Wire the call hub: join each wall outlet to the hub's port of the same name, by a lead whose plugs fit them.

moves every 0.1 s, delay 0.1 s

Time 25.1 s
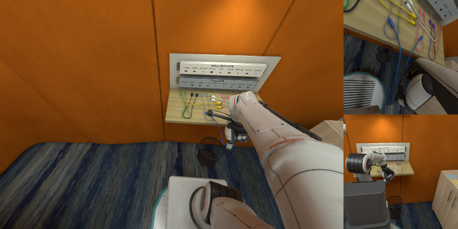C548 R575640319496587450555543571000t525558655i527574657m509564589r486561579l469559572e532536232

R501466518503500500500
R502459522503500500500
R503458526504500500500
R503459529505500500500
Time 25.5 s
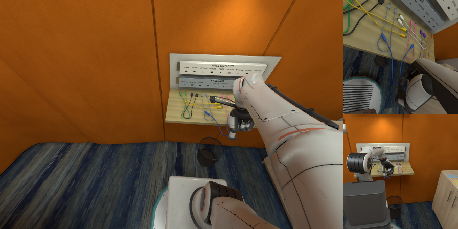C548 R576624328496589454556540573000t525558655i527574657m509564589r486561579l469559572e533535232

R502461531506500500500
R502462533508500500500
R503464533508500500500
R503464534508500499500
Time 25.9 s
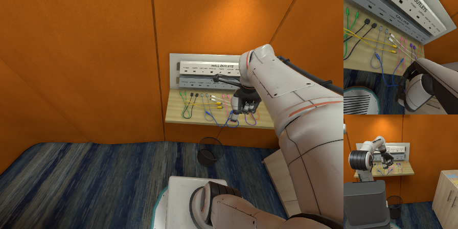C548 R577608342497593464556532577000t525558655i527574657m509564589r486561579l469559572e535534237

R503464536509500499500
R503465536511500500500
R503467536512500500500
R503467536512501499500
